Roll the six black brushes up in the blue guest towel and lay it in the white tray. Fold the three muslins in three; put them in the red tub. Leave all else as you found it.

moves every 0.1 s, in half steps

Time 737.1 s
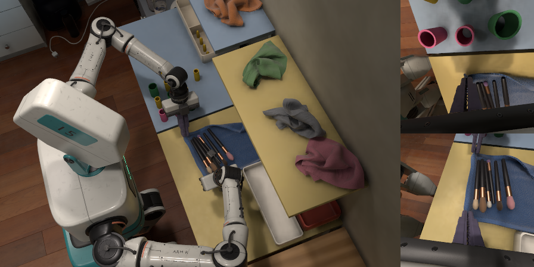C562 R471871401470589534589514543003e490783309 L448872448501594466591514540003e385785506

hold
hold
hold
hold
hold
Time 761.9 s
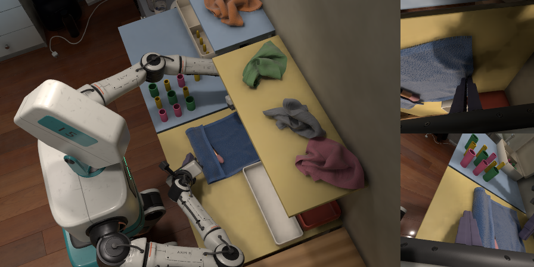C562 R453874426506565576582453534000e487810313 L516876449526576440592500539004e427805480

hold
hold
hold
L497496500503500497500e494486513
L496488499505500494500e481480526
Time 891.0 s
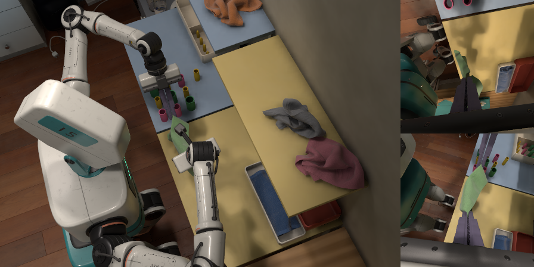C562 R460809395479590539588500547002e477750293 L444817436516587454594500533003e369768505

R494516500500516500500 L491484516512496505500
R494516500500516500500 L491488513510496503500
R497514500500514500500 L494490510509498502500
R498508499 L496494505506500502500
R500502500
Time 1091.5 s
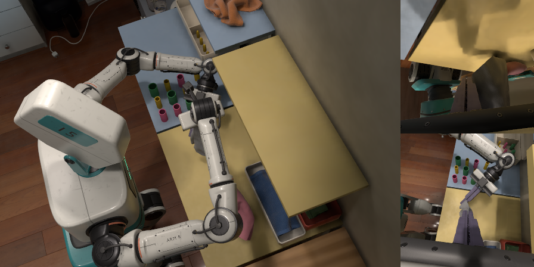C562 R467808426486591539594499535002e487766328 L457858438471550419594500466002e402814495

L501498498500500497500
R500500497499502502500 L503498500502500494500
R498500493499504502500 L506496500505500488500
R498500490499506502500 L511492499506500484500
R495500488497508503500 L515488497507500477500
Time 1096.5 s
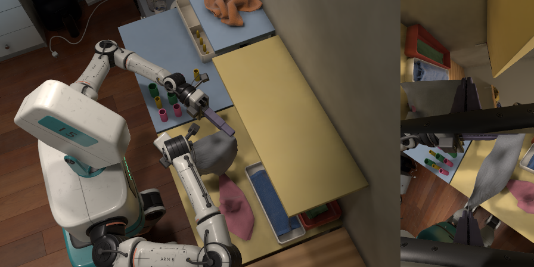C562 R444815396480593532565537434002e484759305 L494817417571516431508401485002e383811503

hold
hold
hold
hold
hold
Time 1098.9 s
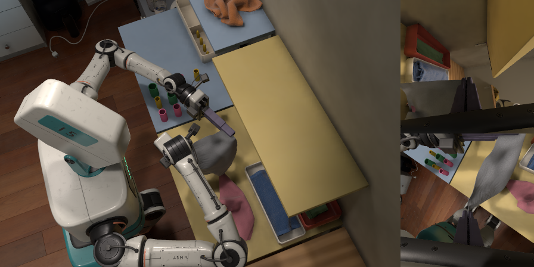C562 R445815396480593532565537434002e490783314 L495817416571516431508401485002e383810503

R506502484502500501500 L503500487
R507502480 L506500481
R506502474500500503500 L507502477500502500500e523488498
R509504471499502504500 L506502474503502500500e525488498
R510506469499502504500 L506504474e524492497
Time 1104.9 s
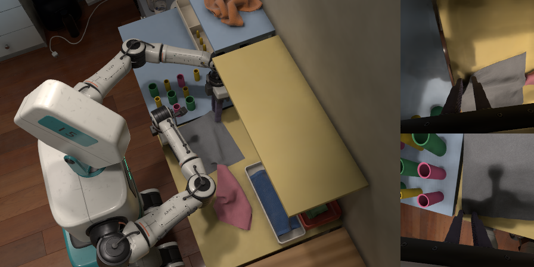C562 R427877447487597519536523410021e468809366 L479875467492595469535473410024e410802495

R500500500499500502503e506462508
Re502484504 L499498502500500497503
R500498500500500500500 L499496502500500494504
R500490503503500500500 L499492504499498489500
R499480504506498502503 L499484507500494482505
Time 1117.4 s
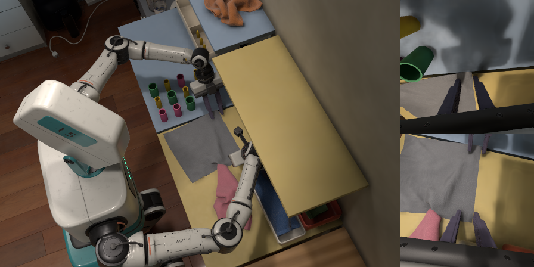C562 R500877426481591536591502542026e487805331 L479877471517591463591500542027e394805502

hold
hold
hold
R501512498500500500495 L502506501500498500496
hold
hold
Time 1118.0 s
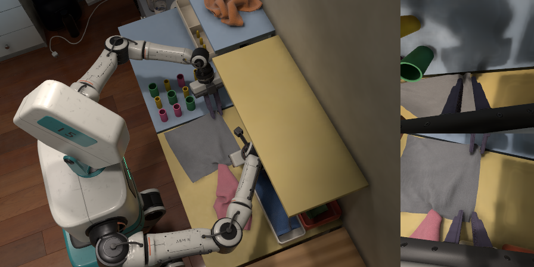C562 R500877426481591537591502542021e487806331 L479877471518591463591500542022e394805502

hold
R503512500500500497496 L500506503500500500495
hold
R501512498498500499500
hold
R503512500498500499495 L502506501502500501495
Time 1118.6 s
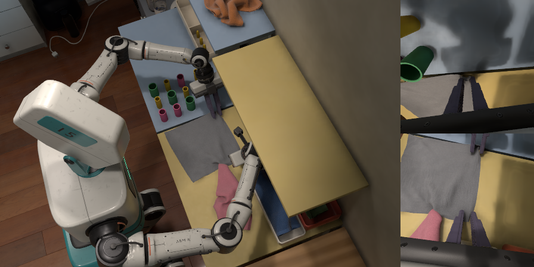C562 R500877426481591537591502542018e487806331 L479877471518591463591500542017e394805502

hold
hold
hold
R501512498498500499496 L500504503500500500497
L500504503500500500497
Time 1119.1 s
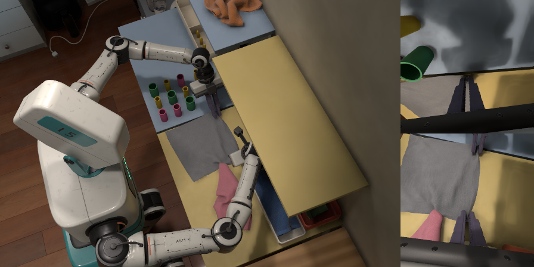C562 R500877426481591536590502543009e487806332 L479877471517591463591500542009e394805501

hold
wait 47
R503512497501500498497 L502506501501500498497
hold
R501512498498500499500
hold
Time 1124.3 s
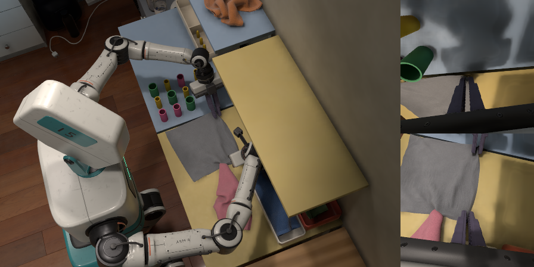C562 R500877426481591537590501543004e487806331 L480877471518591463591500542005e394805502

R501512498497500500504
L499506502502500501503
R501512498498500499495 L499506502502500501495
hold
R500512497
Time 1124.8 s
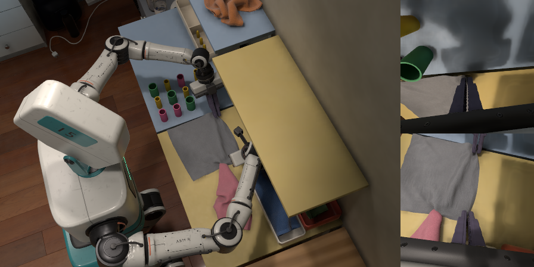C562 R500877426481591537591501542005e487806331 L480877471518591463591499542005e394805502

hold
hold
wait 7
R500510497 L499504502500500500500
R500508497500500497500 L499500502
R498504496501500496500 L499496502501500496500
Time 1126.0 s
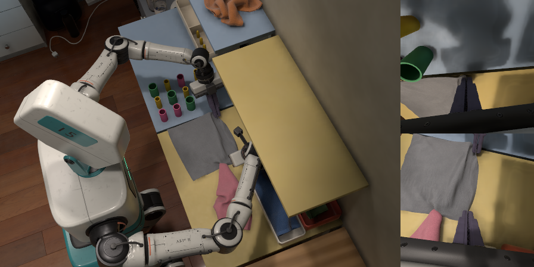C562 R500877426482591537591501542002e487806331 L480877471518591463591499542003e393805502

R498498496502500494500 L497492500504500493500
R497492497502500491500 L496486499505500491500
R496486499505500488500 L496482499505500491500e477484509
R494482498506500487500 L496482499505500488500
R493480496506500487500 L493482496506500487500
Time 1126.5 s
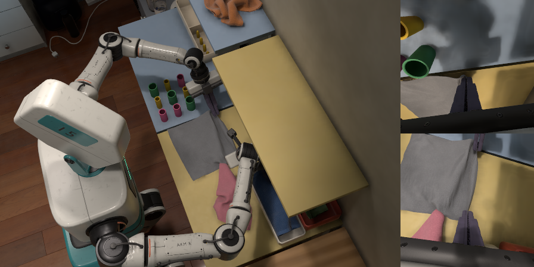C562 R499874425490591540590491542002e488804325 L479873471526591467590490542003e388802504

R488478495506500487500e506482471 L487482494506500487500
R484480491506500487500e506480471 L484480494506500487500
R479480490506500487500 L479482490509500487500
R475480489506500487500 L475484489510500488500
R473484488506500487500 L471488488512498489500
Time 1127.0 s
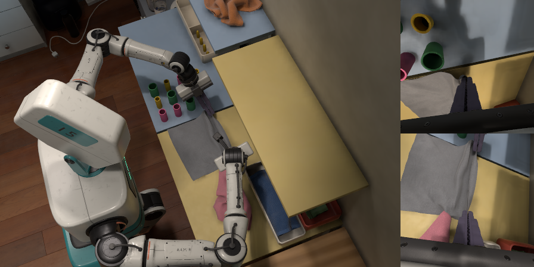C562 R494869423502589546588477541002e490799318 L474868469537589475588475541003e377799506

R472490487506498487500 L471492488512498489500
R472496487506498487500 L471498488511498491500
R472500487505500488500 L472502487511498491500
R472502487503500490500 L471506488511498491500
R472504487505500491500 L471508488509498492500
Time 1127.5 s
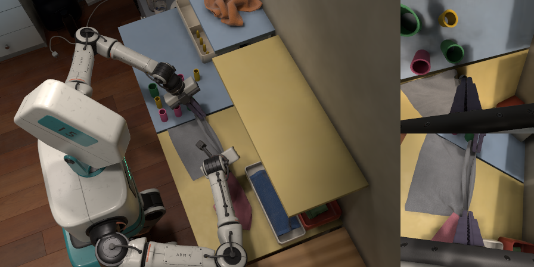C562 R487867420511586550585465540002e489799312 L466867465545588484584464540003e367797506

R473504488504500493500 L473508488
R478504489 L477510491504500498500
R481506492 L481510492
R482508493500500500500 L482512493
R487508494 L484512494
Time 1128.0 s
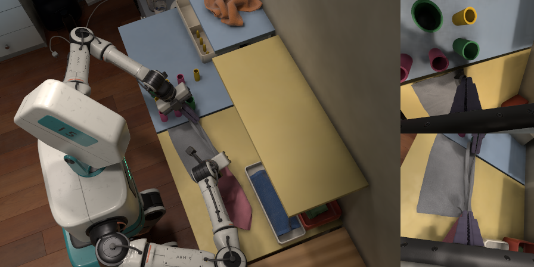C562 R481868417515584552583461539002e489802309 L459870462548587488583459538003e363796506

R490508494 L487512494
R491508495 L490512497
R493508496 L491510498
L496508499
R498502499 L497504500
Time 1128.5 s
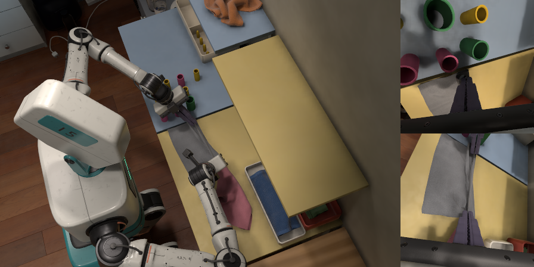C562 R478870416515584552583461539002e488803309 L457873461548587488583459538003e361796506

hold
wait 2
L502500501
R504498501 L503496503
R509494502e503488503 L507492504
R510490503 L512488505
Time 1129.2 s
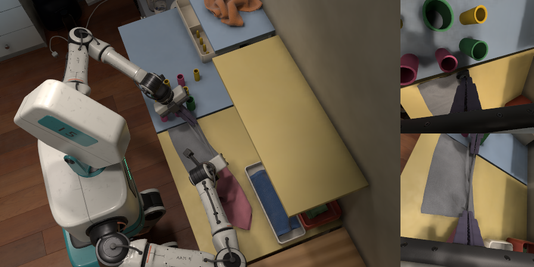C562 R479870416515584552583461539002e489802309 L457872462548587488583460539003e361796506

R513490506499500502500 L515486507499500502500
R516488509 L519484508
R521488510497500503500 L522484508500500503500
R525490511 L525486511499500504500
R528494513500500503500 L528492513
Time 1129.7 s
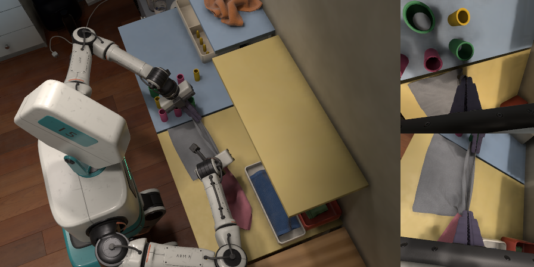C562 R483867418513585551584463540002e489799311 L462868464546588487584462539003e366797506

R530498515500500503500 L531496513499500502500e530502499
R532502514499500504500 L534498513499500502500e528500501
R535504514497500503500 L537500515499500504500
R534506516499500502500 L534502516
R532506514 L532500514
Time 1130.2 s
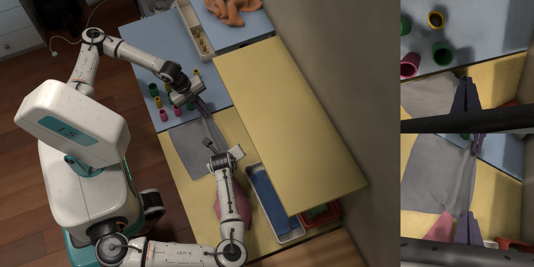C562 R493867422510586550585467540002e490799314 L472868468543589486585465539003e374798506

R527508512 L529504512
R523512509501500498500 L528508511500500497500
R521516510502500494500 L522512511502500494500
R518518507504502493500 L518516507504500493500
R515516504502502494500 L515516504504498493500
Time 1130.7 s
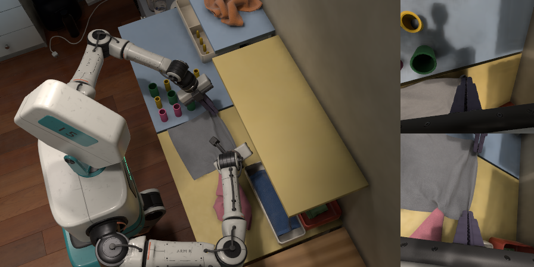C562 R499871425513585551584463540002e489801317 L479870471545588487584462539003e378800506

R510514503502500494500 L513514503502500494500
R506510502 L507510504
R504506501 L504506501501500498500
R503502500501500498500
hold
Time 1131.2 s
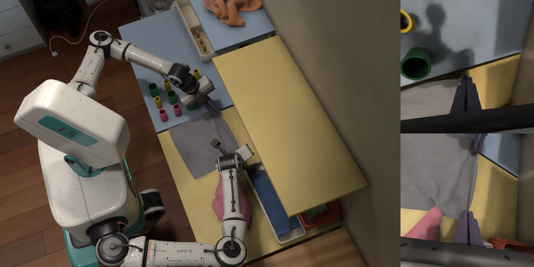C562 R501873426515584552583461539002e489802317 L481873471548587488583460538003e379801505

hold
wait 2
R502498501 L500498503
R500496500 L500496503501500498500
R500492500500500497500 L500492500
R498488499501500496500 L498488499503498497500
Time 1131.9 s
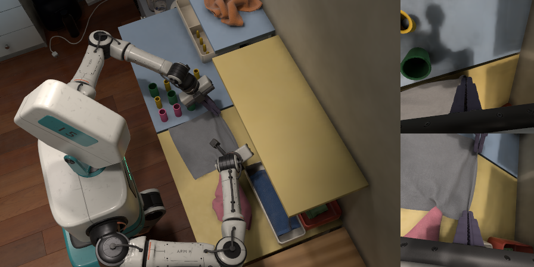C562 R501873426516584552583460539002e489802316 L481872472548587489583459538003e379801505

R498484499501500496500 L497484500504498495500
R497482497503500497500 L496482499504500495500
R494480498502500494500 L494480498504500495500
R493480496504500493500e502488491 L493480496507498495500
R488480495504500493500 L488480495508498494500
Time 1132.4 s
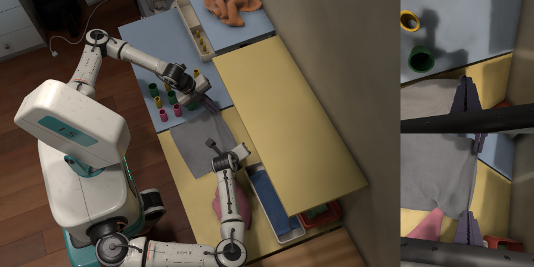C562 R500868425520582554581455538002e489800314 L479867471552585493580454537003e376800506

R484482494504500493500 L484482494508498494500
R479482490504500493500 L478482492505498494500
R476484488504500493500 L475484489505498494500
R473490488504500493500 L471492488507498495500
R471498488502500494500 L471500488507498495500
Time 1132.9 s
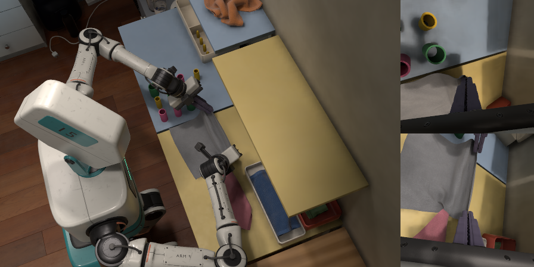C562 R494863422526578557577448536002e489800311 L473863468557582499577447536003e370798506

R469504487501500496500 L471508488505498497500
R469508487501500496500 L469510487504498498500
R472508489 L471510488504498498500
R475508489 L472512489503498500500
R478510489 L475514489
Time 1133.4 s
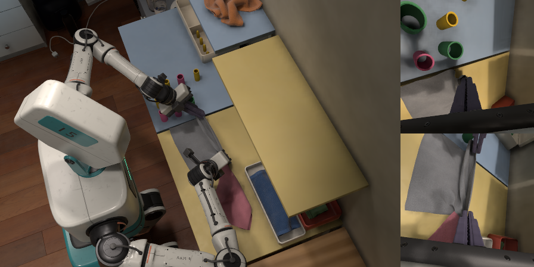C562 R486865419528577558576445536002e488803309 L465865465559581504575444535003e366798506

R478512489 L478516489
R482512490 L481516492
R485512493 L484518494
R487514494 L487516494
R488512495 L488514495
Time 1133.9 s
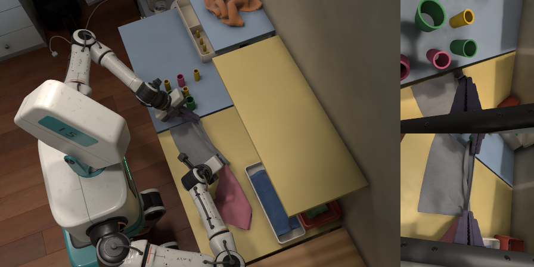C562 R481868417528577558576445536002e488806308 L460870463559581504575444535003e363799506

R490510497 L490514497
R493508496 L493512496
R495506496 L494508498
hold
hold
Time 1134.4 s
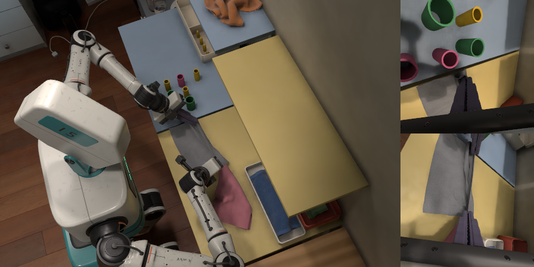C562 R479870416528577558576445536002e487808307 L458872462559581504575444535003e362800506

R500500500
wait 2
L497500500
R496498499 L496500499
R493498496499500502500 L494498498499500502500
R491496495497500503500e503488503 L491496495497500503500
R488494495498500506500 L488494495498500506500
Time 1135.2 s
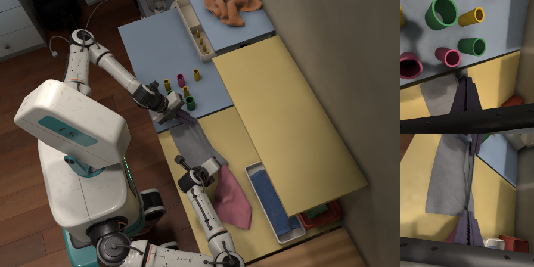C562 R478869415527578557577447536002e487807308 L457871461557582503576446536003e362799506

R484494494498500506500 L484492494496502507500
R482494490496500507500 L481492492495502506500
R481492489495500509500 L479492490494502508500
R478494489494500510500 L478492489494502510500
R475494489495500512500 L475494489492500512500
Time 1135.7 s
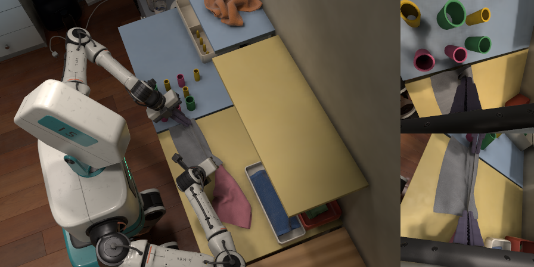C562 R473868413521582554580454538002e488804308 L452869459551586498580453537003e359796506

R473496488494500513500 L473494488490500512500
R473496488493500515500 L472494487490502512500
R471496488493500518500 L469494487488502514500
R469496487492500519500 L468494486487502518500
R469496487490500521500 L468496486487502518500
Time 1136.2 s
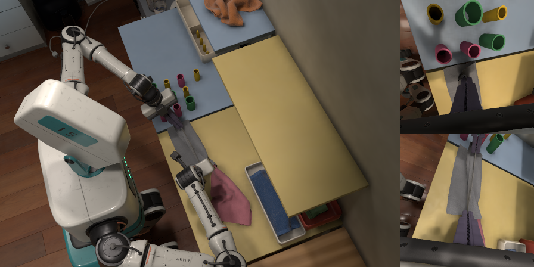C562 R464866409507588548587471541002e488802307 L443868455538592487586470540003e356793506

R469498487490500521500 L469496487487502518500
R471498488492500519500 L469498490487502518500
R471500488493500518500 L471500488487502515500
R472502489491500516500 L471500488490500515500
R473502488491500516500 L472500489490500515500
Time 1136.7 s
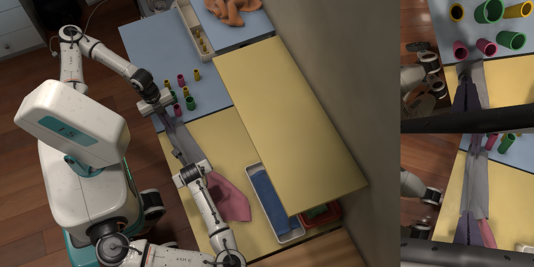C562 R457866406493591542590488542002e489802308 L436867452525594477590486542002e355792505

R478502489493500515500e502494501 L475500489490500515500
R479502490494500513500 L477502491491500513500
R481502492495500512500 L481502492494500510500
R482502493497500510500 L482502493495500509500
R488502495496500507500 L485500493495500509500
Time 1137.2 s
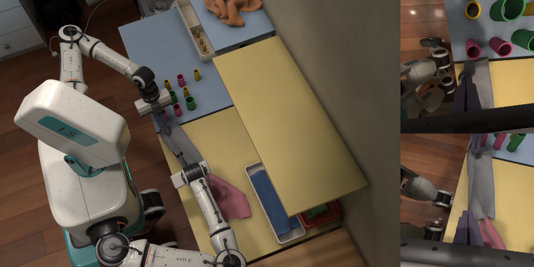C562 R451867403481591537591502542002e489801308 L429868449514594470590500543002e355792505

R491502495496500507500 L488500495496500507500
R493502496 L494502498
R496502499499500502500 L496502499499500502500
hold
R500500500
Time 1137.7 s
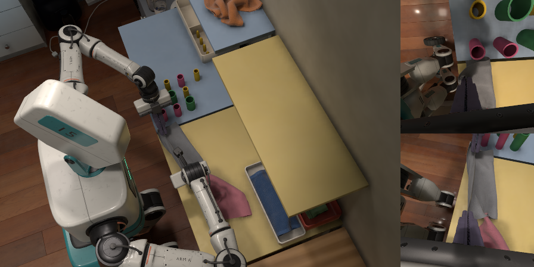C562 R450867403479591535590505542002e489802308 L428868449512594468590503543002e355792505

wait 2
R503500500499500502500 L502500501499500502500
R504498501498500506500 L503498503498500506500
R507496504495498509500 L506498502495500509500
R512496505494498510500 L509498505495498512500
R516496509493498515500 L512498508494498513500e533504504
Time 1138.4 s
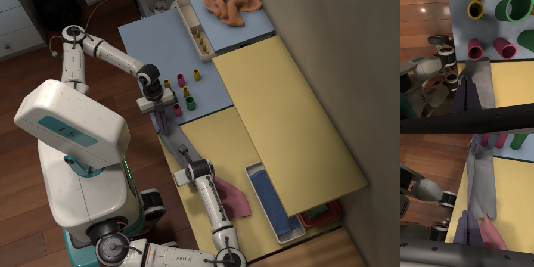C562 R452867404473591532590511543002e489802310 L429867449506593465590510543002e358793506

R518496510493496518500 L515498507493498518500
R519496508490496521500 L516500509490496521500
R521500510489496522500 L516502509491494523500
R521502512489494522500 L515506510491494523500
R519504511488492524500 L515510510492494525500
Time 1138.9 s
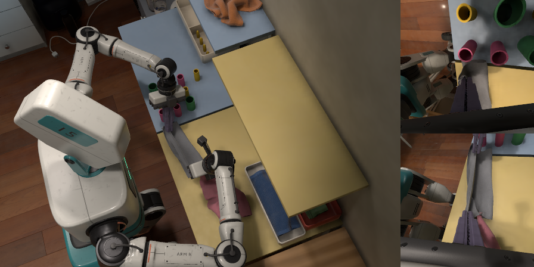C562 R457866407455586522583532545002e489804316 L433868452490590457584531545002e370797507

R518506510488494521500 L513514509493496523500
R516508509490496518500 L512516508493498520500
R515508507492498512500 L509516505496500515500
R512508508494500508500 L507514504498500512500
R509508505495500506500 L505510504498500509500
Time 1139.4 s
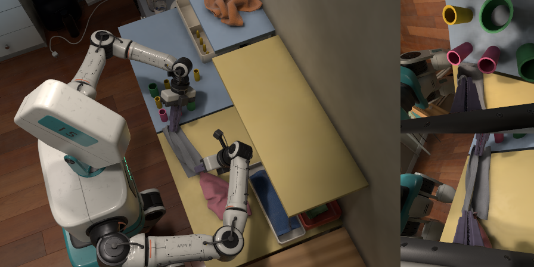C562 R461868409441580513576549544002e487807327 L436872453476584452576547544002e381801505

R506508502498500506500 L505508504
R504504501 L503508503500502503500
R502502501
hold
hold
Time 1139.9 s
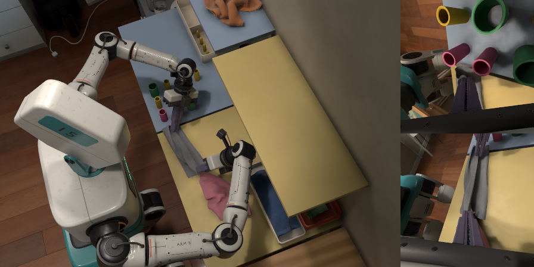C562 R462869410439578512574551543002e487808328 L437873454473583451575550543002e384802505

hold
R501500498499500502510 L500500500499500502510
R501500498499500502505 L500500500499500502505
R500500500500500500507 L500502500500500500507
hold
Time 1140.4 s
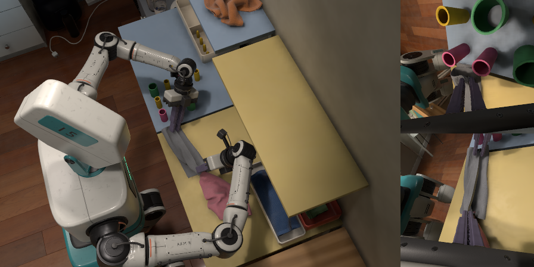C562 R462869410439578512574551543002e487808328 L437873454473583451575550543013e384802505

hold
hold
R502500501500500500503 L500498500500500500503
hold
R500498500500500500504 L502500501500500500504
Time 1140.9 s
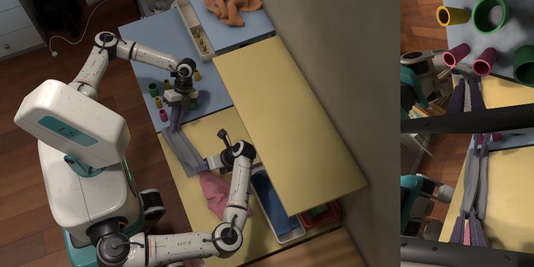C562 R462869410439578512574551543015e487808329 L437873454473583451575550543016e384802505

L502500501
R500500500500500500504 L502498501500500500504
R502500501
hold
R502498501 L502498501
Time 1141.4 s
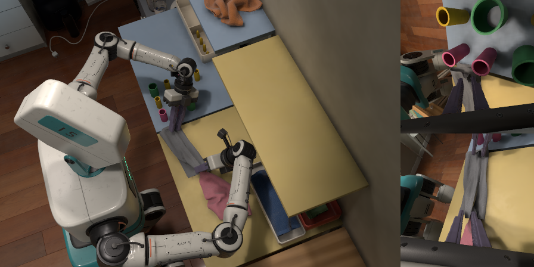C562 R462869410439578512574551543019e487808329 L437873454473583451575550543020e384802505

R504496501500500500505 L504496501500500500505
R506494502 L509494502
R512490505 L512490505
R519484506 L516484506
R517486504e502486510 L515486504
